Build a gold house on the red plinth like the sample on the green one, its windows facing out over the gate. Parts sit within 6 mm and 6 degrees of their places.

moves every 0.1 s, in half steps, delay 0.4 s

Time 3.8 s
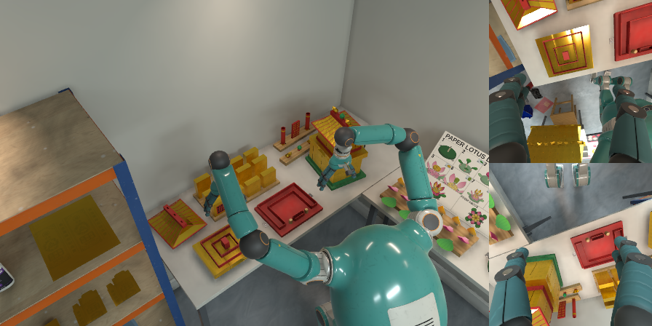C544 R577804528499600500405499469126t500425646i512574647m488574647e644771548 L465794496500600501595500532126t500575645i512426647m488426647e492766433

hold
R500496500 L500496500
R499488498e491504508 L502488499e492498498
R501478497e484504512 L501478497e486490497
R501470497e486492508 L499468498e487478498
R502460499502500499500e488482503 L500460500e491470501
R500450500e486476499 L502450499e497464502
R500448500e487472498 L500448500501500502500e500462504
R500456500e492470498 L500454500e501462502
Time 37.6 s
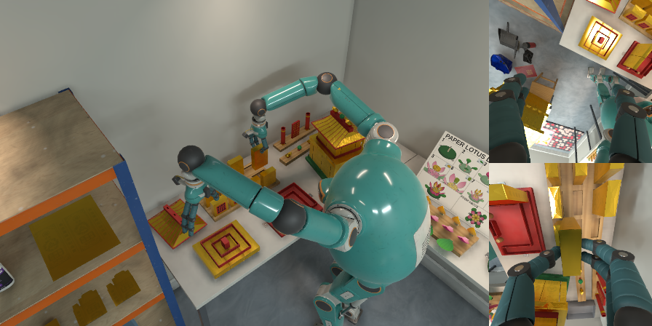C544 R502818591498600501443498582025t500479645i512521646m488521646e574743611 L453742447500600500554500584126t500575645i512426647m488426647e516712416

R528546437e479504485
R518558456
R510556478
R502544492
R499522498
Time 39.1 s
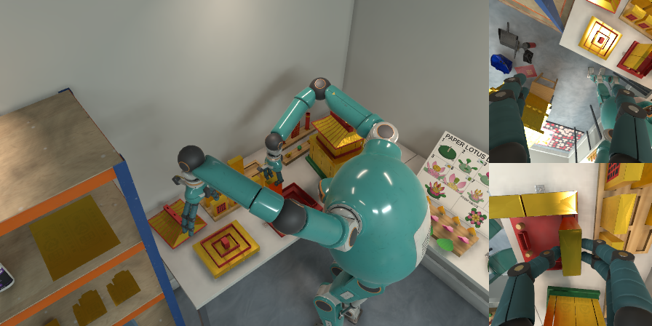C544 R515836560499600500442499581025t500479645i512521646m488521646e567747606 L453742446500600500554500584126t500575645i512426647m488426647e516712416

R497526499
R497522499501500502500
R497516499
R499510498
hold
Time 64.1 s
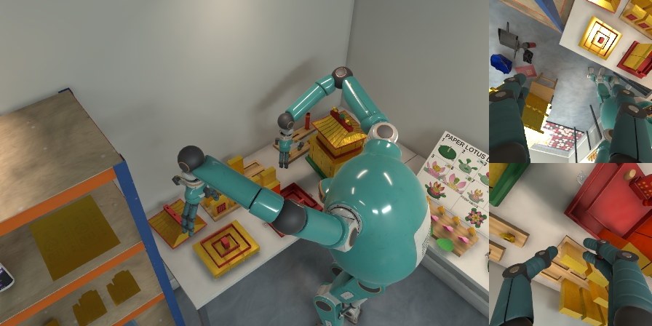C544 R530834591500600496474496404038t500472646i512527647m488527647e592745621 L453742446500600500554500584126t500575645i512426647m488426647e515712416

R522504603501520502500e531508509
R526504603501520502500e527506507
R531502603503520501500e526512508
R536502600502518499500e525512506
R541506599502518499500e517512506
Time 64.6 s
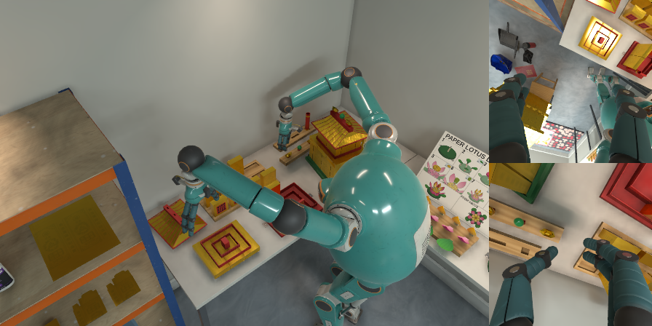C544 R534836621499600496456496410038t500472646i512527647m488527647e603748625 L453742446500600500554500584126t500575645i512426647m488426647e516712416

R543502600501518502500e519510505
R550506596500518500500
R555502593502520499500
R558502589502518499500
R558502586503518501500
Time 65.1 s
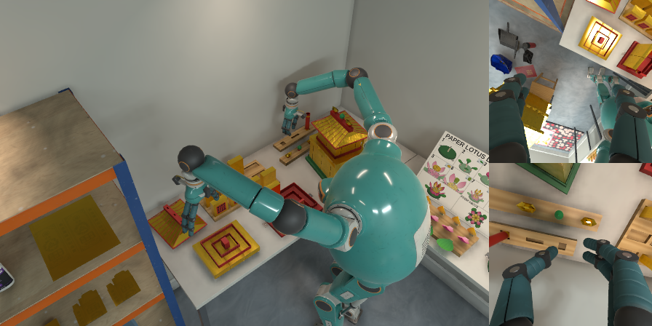C544 R543837649499600497440497420038t500472646i512527647m488527647e610751627 L453742446500600500554500584126t500575645i512426647m488426647e516712416

R564504583503518501500e507514503
R563502579501516502500e499516503
R553500566500512500500
R540502548502510499500
R523502526
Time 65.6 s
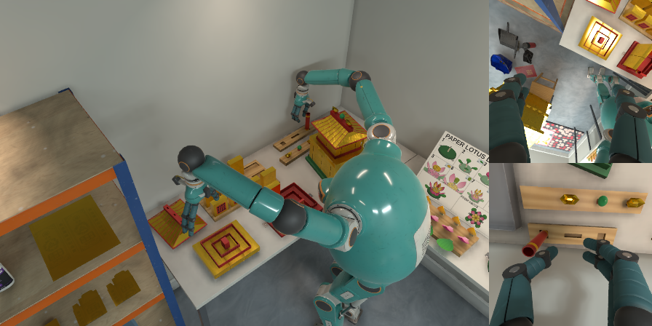C544 R559838674499600498427497432038t500472646i512527647m488527647e614756629 L453742446500600500554500584126t500575645i512426647m488426647e516712416

R511500510
hold
R500500500
hold
R498506501500502500500t500503499i500498499m500498499
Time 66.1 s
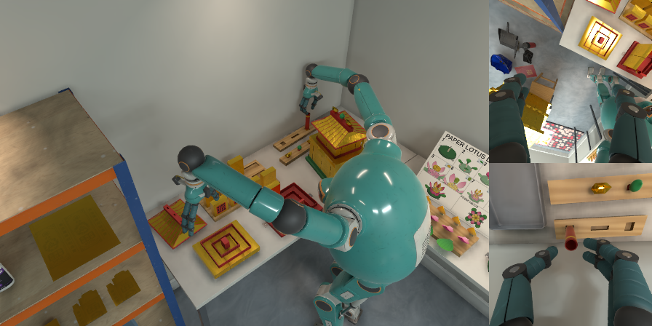C544 R571838688498600498421497439038t500472646i512527647m488527647e613761629 L453742447500600500554500584126t500575645i512426647m488426647e516712416

R498516501t500506499i500496499m500495499
R497526499t500502500i500499500m500498500
R497532499t500499501m500501501
R497532499
R498526501m500501500
R498518501t500509500i500492500m500491500
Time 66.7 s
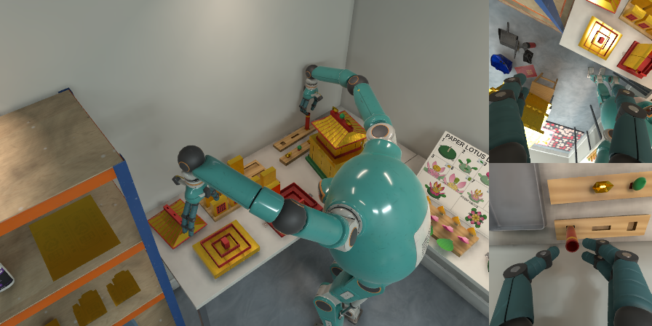C544 R571841688498600498420498440032t500475645i512525646m488524646e612762629 L453742446500600500554500584126t500575645i512426647m488426647e516712416

R498510501t500512500i500488501m500488500
Rt500506500i500492501m500492500
Rt500505498i500497499m500496499
Rt500508497i500496498m500495498
Rt500511496i500494497m500494497
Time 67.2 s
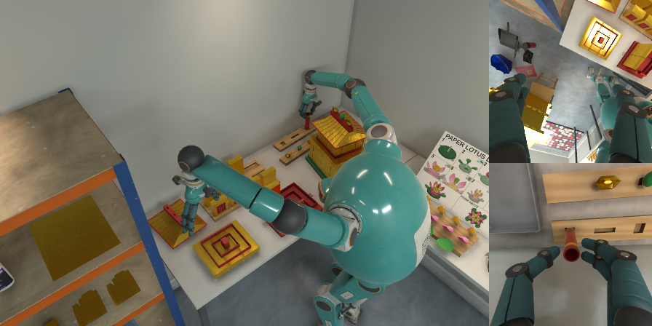C544 R570848688498600498420498440027t500478646i512522647m488522647e611766629 L453742446500600500554500584126t500575645i512426647m488426647e516712416

R502490499t500509497m500494498
R501470497i500493498m500493498
R497446490500498500500
R491424482500494500500e523446496
R485420463500488500500m500494498e531438493
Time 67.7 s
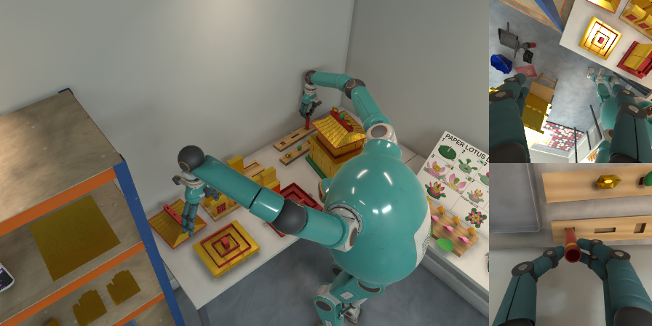C544 R570848688498600498420498439015t500484645i512517646m488516646e610767629 L453742446500600500554500584126t500575645i512426647m488426647e516712416

R475432438498482501500
R467450422498476501500
R461476411499472498500
R458492406499470498500
R458500402499470498500e507484496
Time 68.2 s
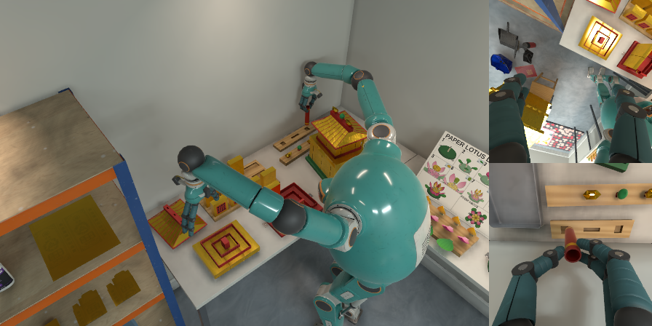C544 R567830682498600499425498434015t500484645i512517646m488516646e616756629 L453742446500600500554500584126t500575645i512426647m488426647e515712416

R461502400498470501500e502484496
R466502399498468501500e501488497
R473504400499468498500e496490498
R476504398499468498500e492490498
R480502396498468501500
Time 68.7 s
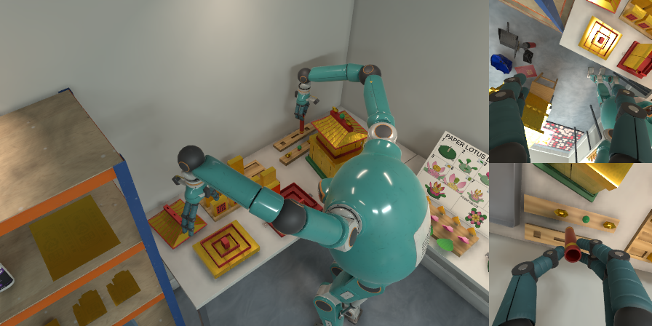C544 R556825656499600499445498416015t500484645i512517647m488516646e623748627 L453742447500600500554500584126t500575645i512426647m488426647e515712416

R487504396498468501500
R493504395497468499500
R496502395497468499500
R499502393498468501500e477492497
R500502395500470500500e469486495
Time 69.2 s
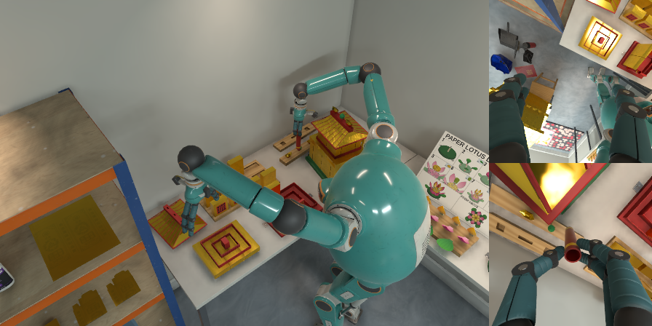C544 R550826627499600498474498404015t500484645i512517647m488516646e622745626 L453742446500600500554500584126t500575645i512426647m488426647e516712416

R503504396499470498500
R501504397497468499500
R502504394497468499500
R500502395500470500500e433488486
R501502397500468500500e425488480
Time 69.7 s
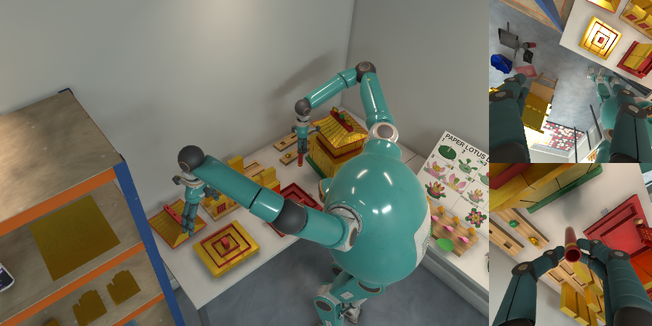C544 R549826598500600498504498400015t500484645i512517647m488516646e616743625 L453742446499600500554500584126t500575645i512426647m488426647e516712416

R503502396500468500500e419492474
R500502395498470501500e414490465
R501504397498470501500
R501514408499472498500
R501526427499478498500
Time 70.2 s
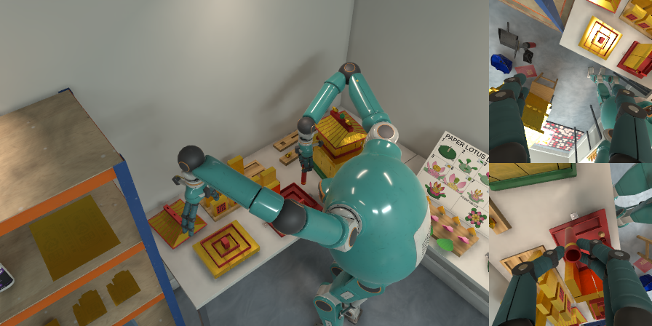C544 R550827569501600498534498406015t500484645i512517647m488516646e599741622 L453742446500600500554500584126t500575645i512426647m488426647e515712416

R500536453498486501500
R499540479498492501500
R501532495
R502516499
hold
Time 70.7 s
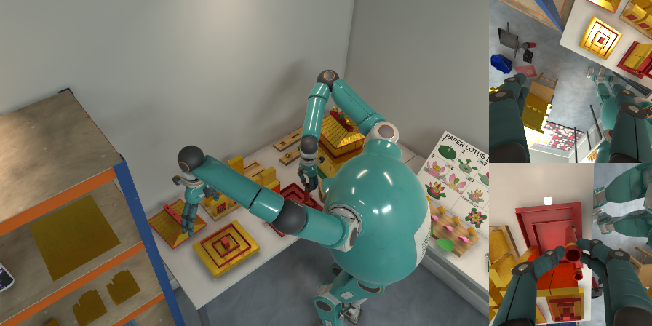C544 R551831544501600497556497417015t500484645i512517647m488516646e575741611 L453742446500600500554500584126t500575645i512426647m488426647e516712416

hold
R498502501497500499500
R498506501496500500500
R499512503
R501520502
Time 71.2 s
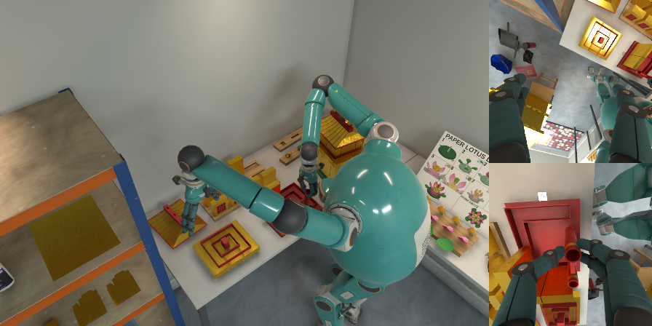C544 R551837542501600496558496419015t500484645i512517647m488516646e570746609 L453742446500600500554500584126t500575645i512426647m488426647e516712416

R500524500
R500526500
R500524500
R500516500e493506497
R500508500e496500498
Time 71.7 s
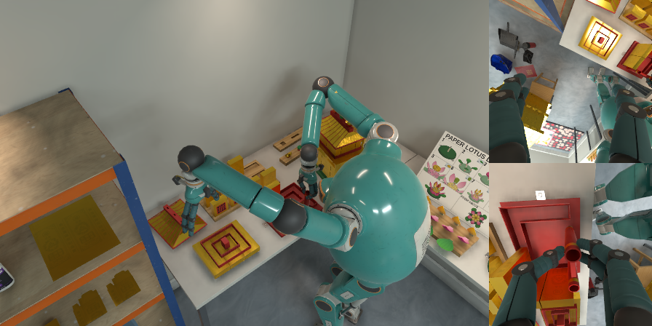C544 R551840542501600494558495419015t500484645i512517647m488516646e571748610 L453742446500600500554500584126t500575645i512426647m488426647e516712416

Re497500499
hold
hold
hold
hold
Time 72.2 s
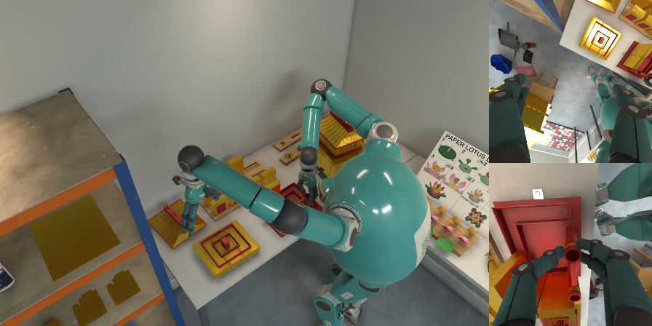C544 R551844542501600494558495419015t500484645i512517646m488515646e569751610 L453742446500600500554500584126t500575645i512426647m488426647e516712416

hold
hold
R500500500
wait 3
Rt500507498 L503500501
Rt500503499i500497499m500497499 L516506500
Rt500499500i500501500m500501500 L534512498
Rt500499500i500502500m500502500 L556518499
Rt500497500i500503500m500503500 L574524500
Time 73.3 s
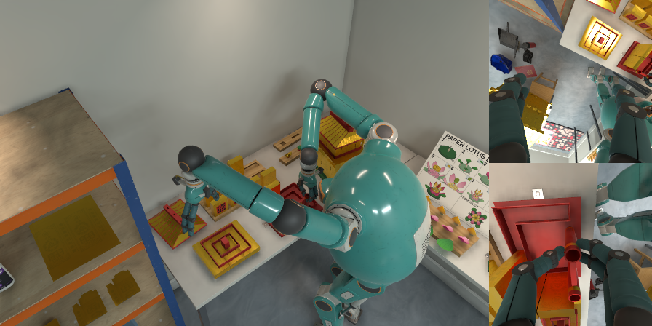C544 R551844542501600494558495419015t500484645i512517646m488515646e569751610 L453742446500600500554500584126t500575645i512426647m488426647e515712416

Rt500496500i500504500m500504500 L583528499
Rt500492500i500507500m500508500 L590530498
Rt500493500i500505500 L590530498e514546441
R500498500 L588528499e523534453
R500484500 L591528500e532524460
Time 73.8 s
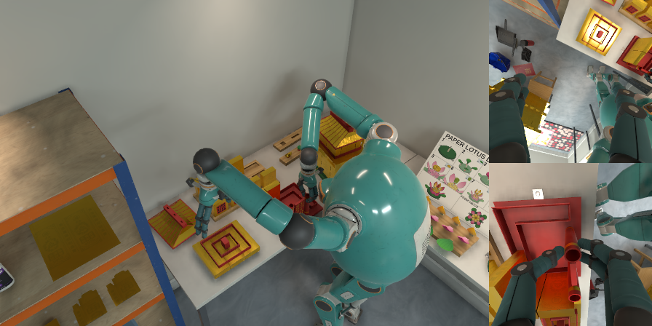C544 R551844542501600494558495419019t500482645i512519647m488517646e569751610 L465746446499600500554500584126t500575645i512426647m488426647e520715405

R500466500t500499500i500501500 L591528500e547512465
R498452501 L587526497
R497448507499502498500t500497500i500503500m500503500 L578526498
R494460525499510498500t500497500i500503500 L560520499
R487478545500516500500t500497500 L541512499
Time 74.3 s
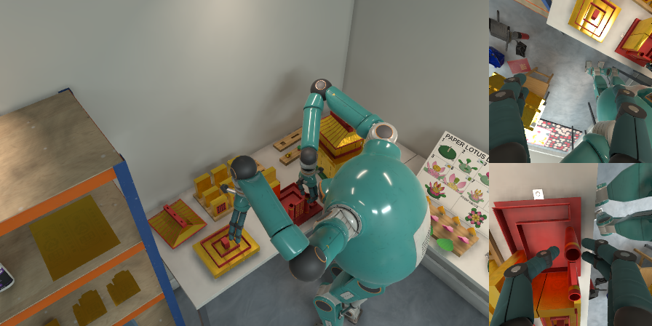C544 R551843542501600494558495419034t500474645i512525647m488525647e569750610 L489754446499600500554500584126t500575645i512426647m488426647e527726389

R482492564502524499500 L521506499
R479496578503528498500 L505502501
R477498586502530499500
R475498587502532499500e551498523
R477498586502532499500
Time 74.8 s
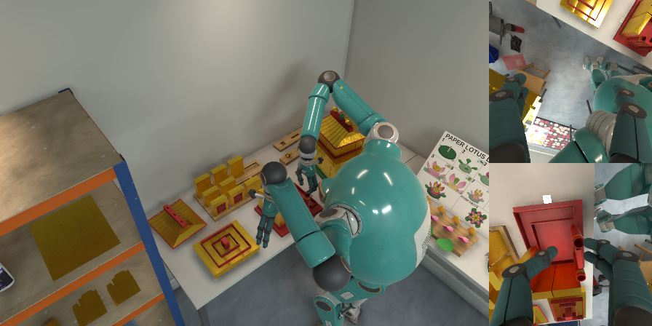C544 R549832548501600494553495415039t500471645i512528647m488528647e578743613 L508760446499600500554500584126t500575645i512426647m488426647e540727383

R476498584504532500500
R475498587504532500500
R475498587503532501500
R475498587503532501500
R475498587503532501500e516498504
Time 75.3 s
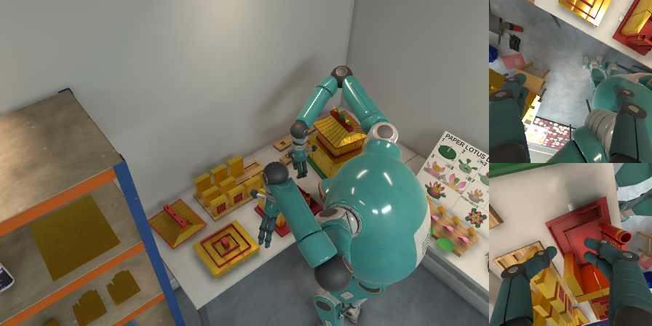C544 R542831571501600496526496403040t500470645i512528647m488528647e592743621 L509761446500600500554500584126t500575645i512426647m488426647e541727383

R477498583503530501500
R478496576503528501500
R484498559503522501500
R490500541503514501500
R494500522503508501500
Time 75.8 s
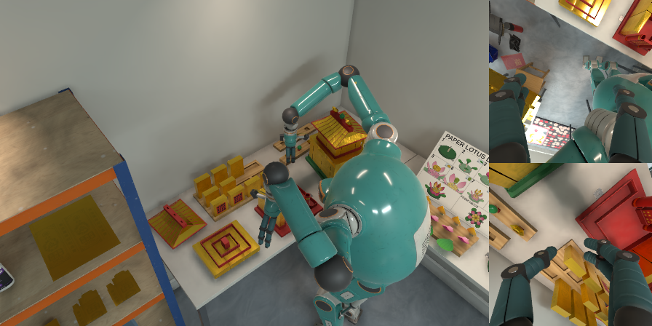C544 R535831596501600498495498400041t500470645i512528647m488528647e599745624 L509760446500600500554500584126t500575645i512426647m488426647e541727383

hold
hold
hold
hold
B500502499
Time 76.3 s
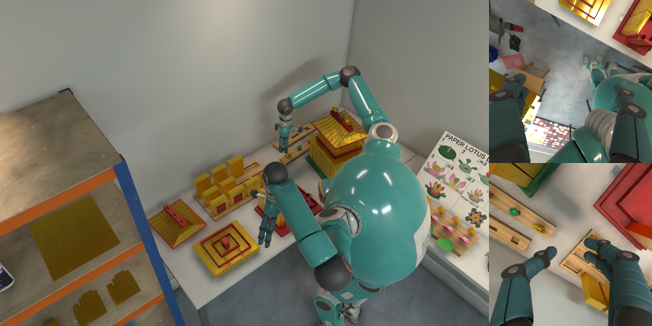C544 R532831610500600500477500403041t500470645i512528647m488528647e600746624 L509760446500600500554500584126t500575645i512426647m488426647e541727383

B501505498
B502508497
B503512497
B504515495
B504519494
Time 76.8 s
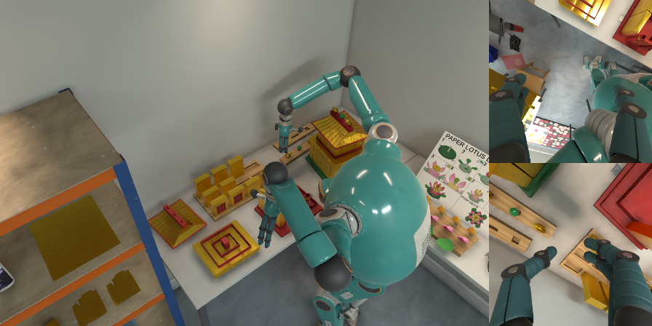C544 R532831610500600500477500403041t500470645i512528647m488528647e600746624 L509760446500600500554500584126t500575645i512426647m488426647e540727383

L499500498 B505522493
B506524492
B506527491
B506529490
B507531489
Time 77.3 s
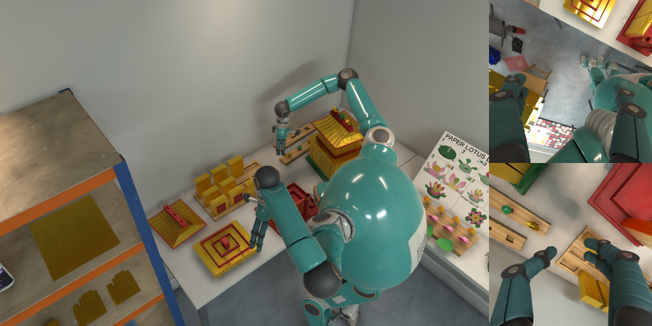C544 R528831605500600500475500403041t500470645i512528647m488528647e597746619 L502760442500600500555500583126t500575645i512426647m488426647e533727379

B508534489
B509535488
B509536488
B509537488
B508538487
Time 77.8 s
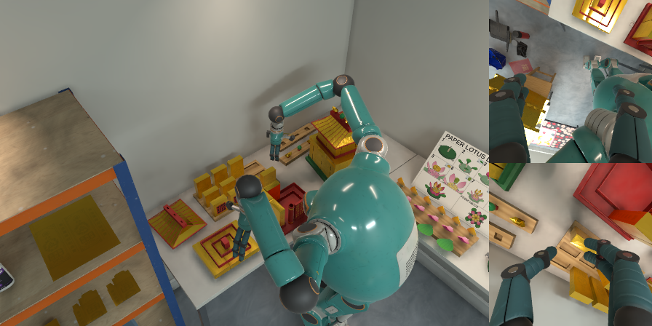C544 R520831596500600500471500404041t500470645i512528647m488528647e591746608 L488760434500600500558500581126t500575645i512426647m488426647e518727370

B509538487
B509537487
B509537488
B508537488
B508535488
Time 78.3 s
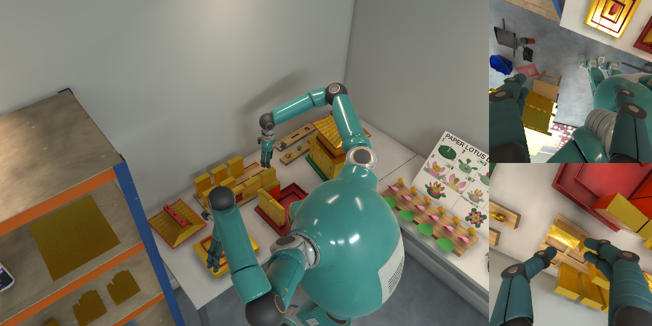C544 R510831585500600500467500406041t500470645i512528647m488528647e581746594 L470760425500600500562500578126t500575645i512426647m488426647e497727360

B508534488
B508532489
B507530490
B506527491
B506525492
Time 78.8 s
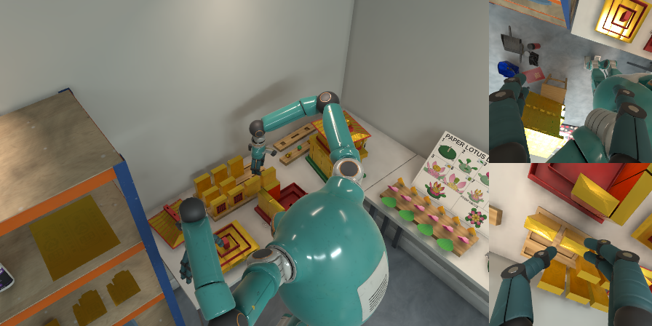C544 R499831575500600500462500407041t500470645i512528647m488528647e570746580 L452760416500600500566500575126t500575645i512426647m488426647e475727350

B505523493
B504520493
B504516494
B503512496
B502509497
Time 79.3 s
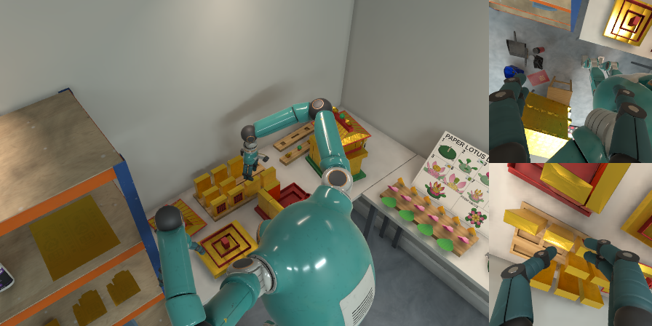C544 R490831568500600500459500409041t500470645i512528647m488528647e561746570 L437760411500600500569500573126t500575645i512426647m488426647e458727344

B501506498
hold
hold
B500501500
B501502499
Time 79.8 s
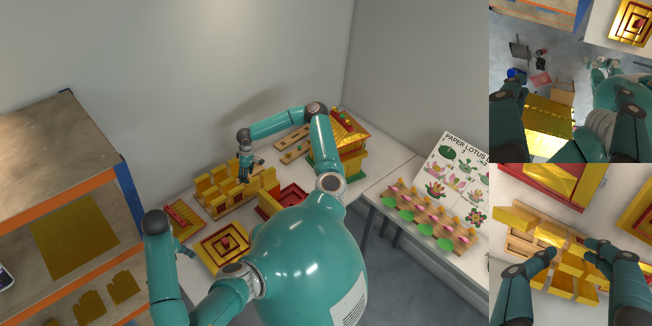C544 R486831564500600500457500410041t500470645i512528647m488528647e557746565 L430760409500600500570500572126t500575645i512426647m488426647e449727341

B501503499
B501504499
B501505498
B501506498
B501507498
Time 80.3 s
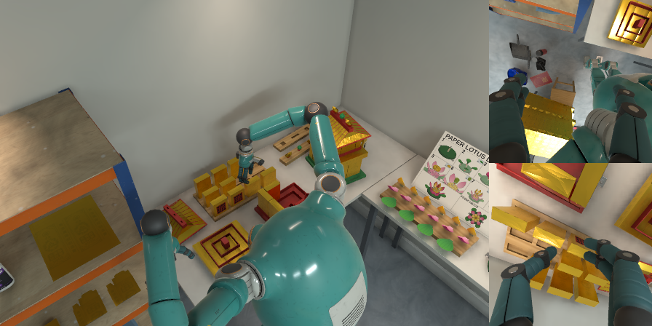C544 R486831564500600500457500410041t500470645i512528647m488528647e556746564 L430760408500600500570500571126t500575645i512426647m488426647e448727340

B502507498
B502507497
B502508497
B502509497
B502509497
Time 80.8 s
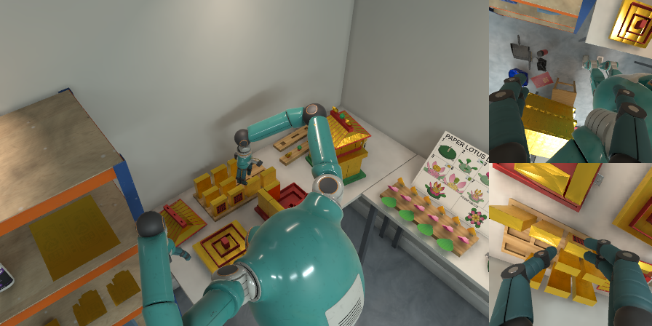C544 R484831563500600500457500410041t500470645i512528647m488528647e555746562 L427760407500600500570500571126t500575645i512426647m488426647e445727339

B502509497
B502510497
B502510497
B503510496
B503511496
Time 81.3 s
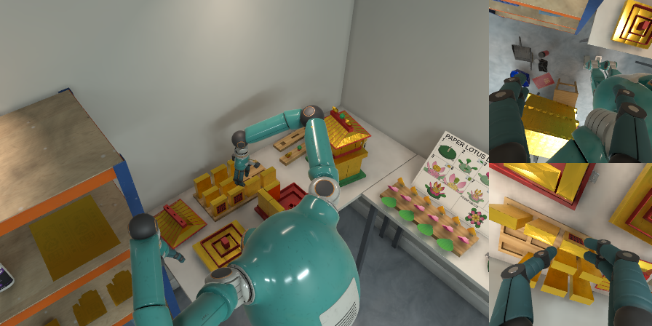C544 R481831560500600500456500410041t500470645i512528647m488528647e552746559 L422760406500600500571500570126t500575645i512426647m488426647e440727338

B502511497
B502510497
B502510496
B502510496
B502509497
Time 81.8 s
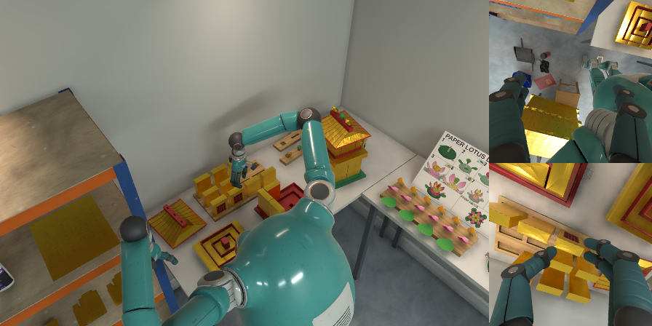C544 R478831558500600500454500411041t500470645i512528647m488528647e549746556 L417760404500600500572500569126t500575645i512426647m488426647e433727336

B502509497
B502509497
B502508498
B502507498
B502507498
